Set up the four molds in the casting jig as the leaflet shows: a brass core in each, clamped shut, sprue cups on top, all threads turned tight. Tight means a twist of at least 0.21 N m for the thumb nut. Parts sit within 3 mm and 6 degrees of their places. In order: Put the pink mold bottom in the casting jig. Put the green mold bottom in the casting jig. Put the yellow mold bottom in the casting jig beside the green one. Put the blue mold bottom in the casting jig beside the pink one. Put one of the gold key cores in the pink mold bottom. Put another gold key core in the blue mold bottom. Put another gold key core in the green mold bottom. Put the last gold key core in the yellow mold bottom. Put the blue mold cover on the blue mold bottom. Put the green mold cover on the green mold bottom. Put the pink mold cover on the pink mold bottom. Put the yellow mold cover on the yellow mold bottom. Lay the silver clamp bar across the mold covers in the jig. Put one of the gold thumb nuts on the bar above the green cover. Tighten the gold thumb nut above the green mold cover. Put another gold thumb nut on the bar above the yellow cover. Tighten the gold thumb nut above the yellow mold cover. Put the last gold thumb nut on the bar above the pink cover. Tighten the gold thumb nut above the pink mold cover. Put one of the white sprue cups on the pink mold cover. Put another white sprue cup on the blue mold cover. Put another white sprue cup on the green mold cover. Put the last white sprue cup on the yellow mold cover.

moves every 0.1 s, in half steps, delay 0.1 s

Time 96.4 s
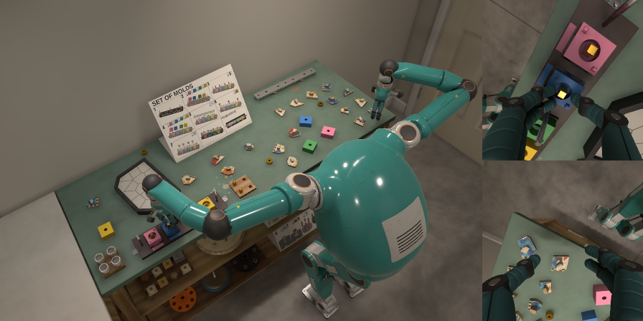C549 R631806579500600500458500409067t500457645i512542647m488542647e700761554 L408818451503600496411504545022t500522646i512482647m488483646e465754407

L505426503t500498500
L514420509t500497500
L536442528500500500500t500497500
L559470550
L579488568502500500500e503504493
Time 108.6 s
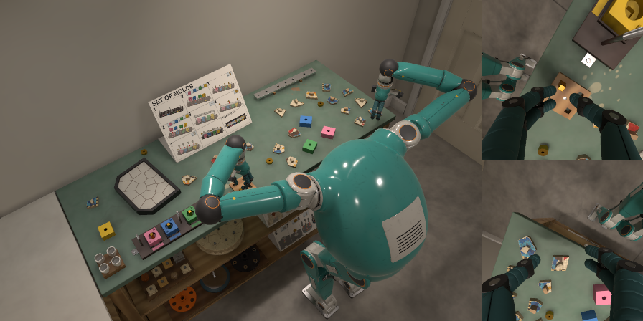C549 R631806579500600500458500409067t500457645i512542647m488542647e700761554 L477816493500600500410500543019t500519645i512483647m488483646e459752420

L500514500
L502530500
L502536500
L500532500500502500500
L502520500
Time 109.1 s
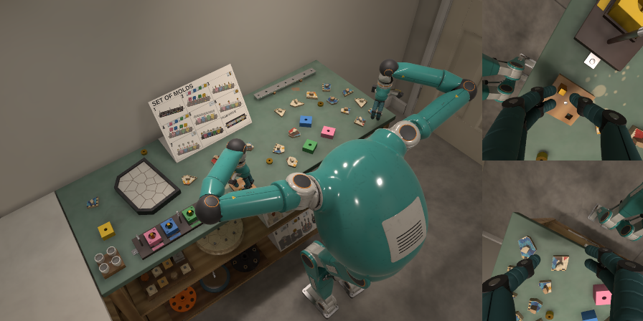C549 R631806579500600500458500409067t500457645i512542647m488542647e700761554 L477823492500600500410500544019t500519645i512483647m488483646e458753421

hold
hold
hold
L499502504t500495500i500505500m500505500
L499504504
L500502502t500495500i500505500
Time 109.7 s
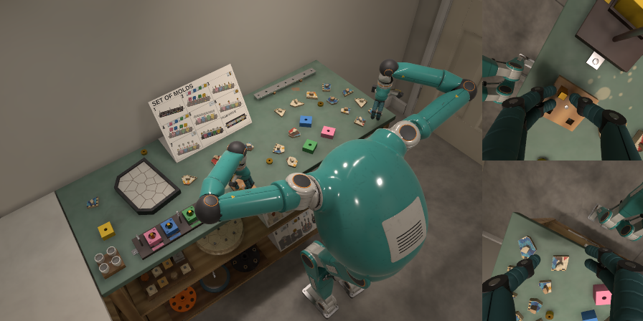C549 R631806579500600500458500409067t500457645i512542647m488542647e700761554 L477825493500600500410500544015t500517646i512484647m488485647e458753422

Lt500495500i500506500m500505500
Lt500495500i500506500m500505500
Lt500495500i500501500m500505500
Lt500501500m500505500
Lt500501499m500505500
